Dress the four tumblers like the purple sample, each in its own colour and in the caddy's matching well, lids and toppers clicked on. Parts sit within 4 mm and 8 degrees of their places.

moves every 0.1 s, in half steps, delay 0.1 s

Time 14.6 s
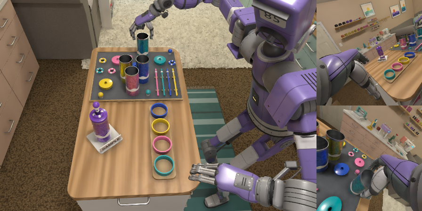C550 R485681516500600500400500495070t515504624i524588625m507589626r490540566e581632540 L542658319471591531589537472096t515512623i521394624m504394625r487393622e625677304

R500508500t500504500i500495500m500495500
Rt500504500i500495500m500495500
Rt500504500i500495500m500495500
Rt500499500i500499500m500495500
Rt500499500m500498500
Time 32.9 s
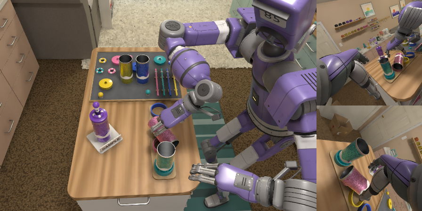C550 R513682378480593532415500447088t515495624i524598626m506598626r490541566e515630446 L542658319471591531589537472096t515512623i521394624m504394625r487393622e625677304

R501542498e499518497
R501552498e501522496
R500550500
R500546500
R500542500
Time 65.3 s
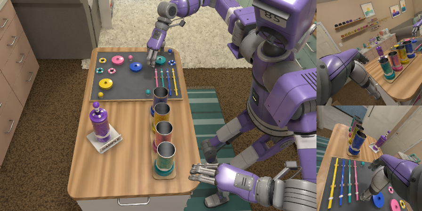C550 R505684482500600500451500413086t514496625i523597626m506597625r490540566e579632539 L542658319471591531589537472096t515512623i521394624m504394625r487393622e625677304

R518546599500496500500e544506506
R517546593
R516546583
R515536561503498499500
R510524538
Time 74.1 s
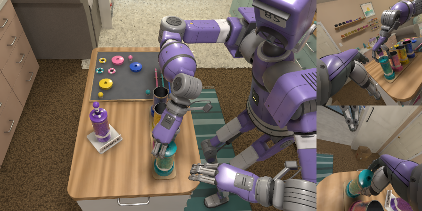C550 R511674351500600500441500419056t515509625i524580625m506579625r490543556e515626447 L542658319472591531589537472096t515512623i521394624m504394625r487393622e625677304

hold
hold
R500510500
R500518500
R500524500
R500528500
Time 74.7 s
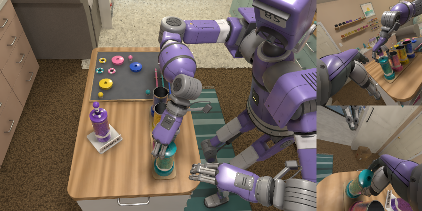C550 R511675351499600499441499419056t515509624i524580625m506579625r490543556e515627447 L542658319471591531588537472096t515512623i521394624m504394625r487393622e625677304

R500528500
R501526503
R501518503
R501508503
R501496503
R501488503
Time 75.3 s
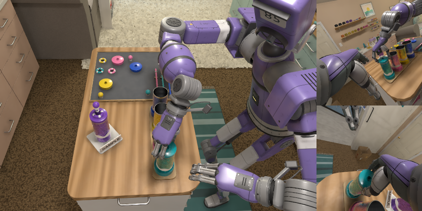C550 R511675351500600500441500419056t515509624i524580625m506579625r490543556e515627447 L542658319471591531589537472096t515512623i521394624m504394625r487393622e625677304

R500486500
hold
hold
R500498500
hold
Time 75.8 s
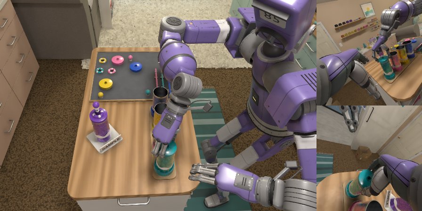C550 R511673351500600500441500419056t515509624i524580625m506579625r490543556e515626447 L542658319471591531589537472096t515512623i521394624m504394625r487393622e625677304

hold
R500506500t501524497i499488499m500489498
R500512500t501500500i500499500m500499500
Rt500499500i500501500m500501500
Rt500499500i500501500m500501500
Rt500499500i500502500m500502500
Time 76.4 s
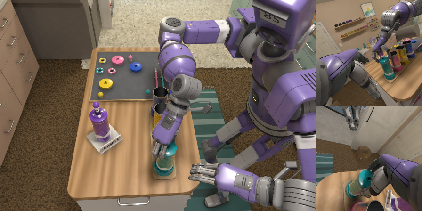C550 R511674351500600500441500419061t515505624i524582626m506581625r490543556e515627447 L542658319471591531589537472096t515512623i521394624m504394625r487393622e625677304

Rt500499500i500503500m500503500
Rt500495500i500508500m500508500r500499504
R500496500t500492500i500513500m500513500r500498506
R500472500t500492500i499512500m500513500r500498507
R497448505500502500500m500508500r500499505e503468502
R485448533500508500500t500499500i500502500m500503500r500500504e500464529
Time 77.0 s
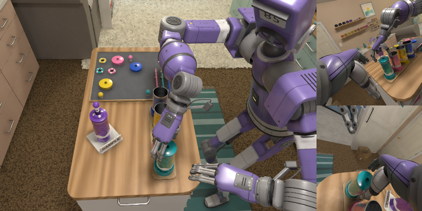C550 R511669352500600500441500420086t515496624i524597626m506596625r490540563e516624447 L542658319471591531589537472096t515512623i521394624m504394625r487393622e625677304

R469462564500514500500
R460478589500518500500
R455490600500520500500
R452502603501522498500
R453510601501520498500e506504591
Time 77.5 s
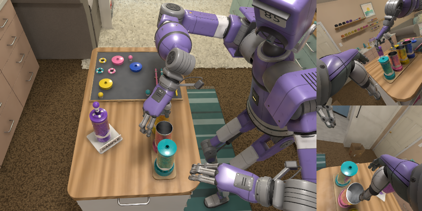C550 R501664374500600500428500430086t515496624i524597626m506597625r490541566e515622467 L542658319471591531589537472096t515512623i521394624m504394625r487393622e625677304

R455514602500520500500e512506590
R457516604500522500500e517506589
R457518604501522498500
R456518601503520499500
R457522604503520499500
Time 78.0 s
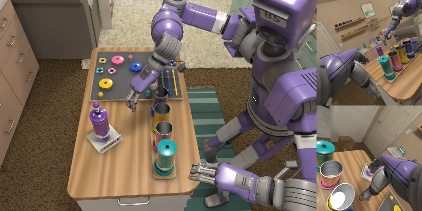C550 R489668401500600500416500445086t515496624i524597626m506597625r490541566e519624490 L542658319471591531588537472096t515512623i521394624m504394625r487393622e625677304

R459522600500520500500
R460524603500520500500
R458524605500520500500e539514567
R460526603502520501500e539508557
R461526601502522501500e539510553
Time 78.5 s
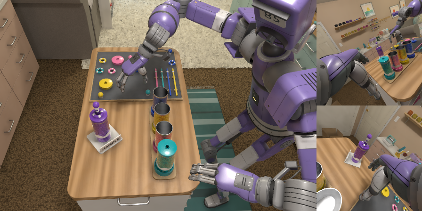C550 R478674428500600500408500461086t515496624i524597626m506597625r490541566e529629508 L542658319471591531589537472096t515512623i521394624m504394625r487393622e625677304

R462526602500520500500e540512548
R462528602500520500500e541512547
R464528604500520500500
R464528604500520500500
R464530604500520500500
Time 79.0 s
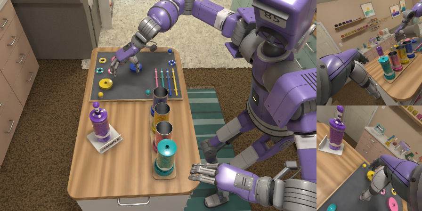C550 R468681455500600499402500479086t515496624i524597626m506597625r490541566e539632520 L542658319471591531589537472096t515512623i521394624m504394625r487393622e625677304

R464530604502520501500
R467530603502520501500
R468532601500520500500
R467534603500520500500e518504512
R468534601500520500500e515500510
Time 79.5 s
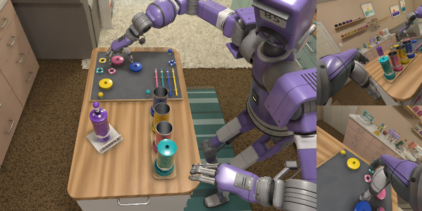C550 R458690485500600499400500499086t515496624i524597626m506597625r490541566e546635525 L542658319471591531588537472096t515512623i521394624m504394625r487393622e625677304

R472532595502520501500
R476532585502518501500
R481522564500512500500
R486516542500508500500
R494508520
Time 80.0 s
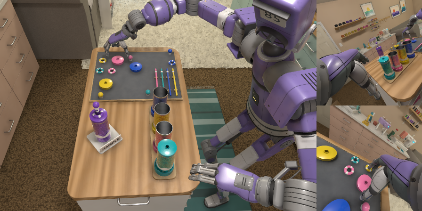C550 R453697502500600499401500510086t515496624i524597626m506597625r490541566e547636526 L542658319471591531589537472096t515512623i521394624m504394625r487393622e625677304

hold
hold
hold
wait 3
R500522500t500505500i500496500m500495500
R498542499
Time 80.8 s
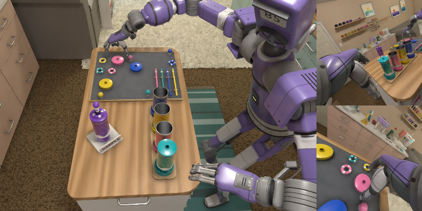C550 R453698503500600500401500511083t515498624i524596626m506596625r490541566e547637526 L542658319471591531589537472096t515512623i521394624m504394625r487393622e625677304

R498550499t500505500i500496500m500495500
R501540498t500505500i500497500m500495500
R501524498t500505500i500497500m500495500
R500508500t500505500i500497500m500495500
Rt500505500i500497500m500495500
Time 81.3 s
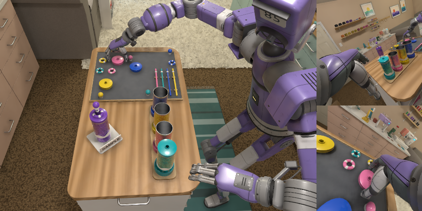C550 R453707503500600500401500511069t515505624i524590626m506588625r490541566e546639525 L542658319471591531589537472096t515512623i521394624m504394625r487393622e625677304

Rt500504500i500496500m500495500
Rt500504500m500495500
Rt500499500i500496500m500499500
Ri500496500
Ri500496500m500501500
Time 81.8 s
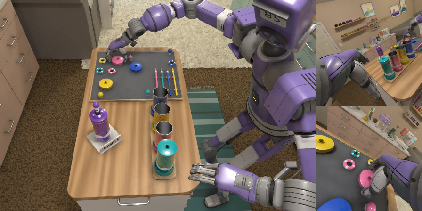C550 R453707503500600500401500511062t515508624i524585626m506584626r490541566e546639525 L542658319471591531589537472096t515512623i521394624m504394625r487393622e625677304

Ri500496500
Ri500495500
Rt500516499i499494499m500492498r500500499
Rt502533495i499487498m500484496r500500497
Rt504545489i498480497m500480495
Ri498479497r500500497
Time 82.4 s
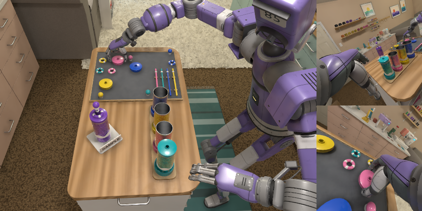C550 R453707503500600500401500511056t515510624i524581625m506582625r490541564e546639525 L542658319471591531589537472096t515512623i521394624m504394625r487393622e625677304

Rt504544487i498477495m499477494r500500497
Ri498476495
R500498500r500500497
R500484500
R502468494r500501497
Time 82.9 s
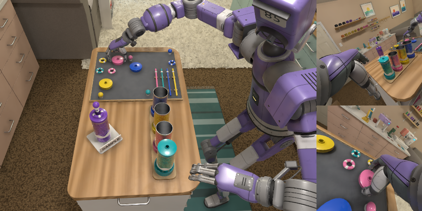C550 R453706503500600500401500511055t516511624i525581625m506582625r490541559e546639525 L542658319471591531589537472096t515512623i521394624m504394625r487393622e625677304

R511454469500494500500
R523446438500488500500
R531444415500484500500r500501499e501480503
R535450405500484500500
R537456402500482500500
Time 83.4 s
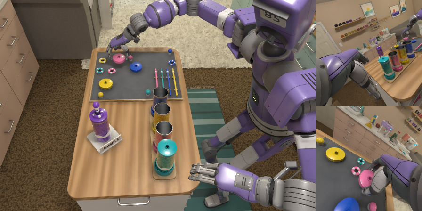C550 R459693486500600500400500501055t516511624i525581625m506582625r490542556e547635526 L542658319472591531589537472096t515512623i521394624m504394625r487393622e625677304

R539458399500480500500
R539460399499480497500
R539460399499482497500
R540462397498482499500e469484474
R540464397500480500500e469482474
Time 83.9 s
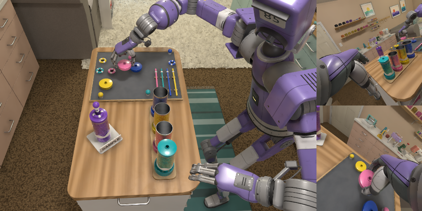C550 R468683462500600500401500485055t516511624i525581625m506582625r490543556e542633522 L542658319471591531589537472096t515512623i521394624m504394625r487393622e625677304

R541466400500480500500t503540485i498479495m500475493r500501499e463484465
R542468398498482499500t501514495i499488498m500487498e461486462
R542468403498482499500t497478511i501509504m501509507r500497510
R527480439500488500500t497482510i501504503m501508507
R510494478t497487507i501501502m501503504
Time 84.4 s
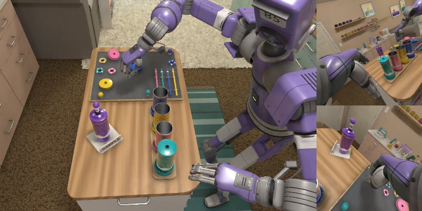C550 R479674436500600500405500469003t517543620i523562624m506560623r490540561e533629513 L542658319471591531589537472096t515512623i521394624m504394625r487393622e625677304

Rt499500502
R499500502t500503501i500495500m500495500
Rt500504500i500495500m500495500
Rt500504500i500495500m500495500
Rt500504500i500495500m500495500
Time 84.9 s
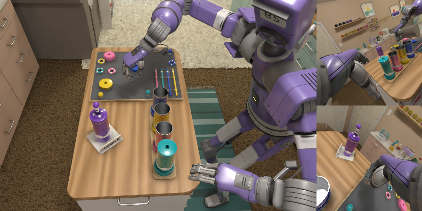C550 R480674435500600500405500468003t515539624i524557626m507556625r490540566e533629513 L542658319471591531589537472096t515512623i521394624m504394625r487393622e625677304

Rt500500501i500498500m499500500
R490498518500504500500t500490500i500507500m500509500
R476496542500510500500t500485500i500514500m500515500
R462498566500516500500t500482499i500517500m500517500
R452502586500520500500t500482500i500518500m500517500
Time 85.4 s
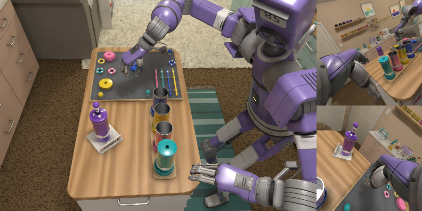C550 R476673441500600500404500473020t515530625i524564626m506565625r490540566e536630516 L542658319471591531589537472096t515512623i521394624m504394625r487393622e625677304

R449510591500522500500t500482500i500517500m500517500
R449516593500522500500t500482500i500517500m500517500
R450526592500522500500t500482500i500517500m500517500e519504518
R452532593500522500500t500486500i500513500m500513500
R454538590502522501500
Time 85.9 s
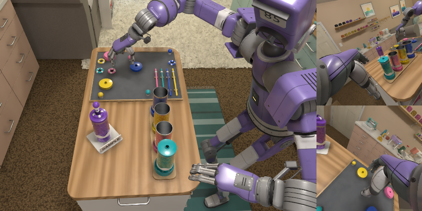C550 R463678465500600500400500492076t515502625i524593626m506592625r490540566e541632521 L542658319471591531589537472096t515512623i521394624m504394625r487393622e625677304

R453542591502522501500
R456542586500522500500
R456544591500522500500
R457542589502520501500e498508496
R457540589502522501500e490506491
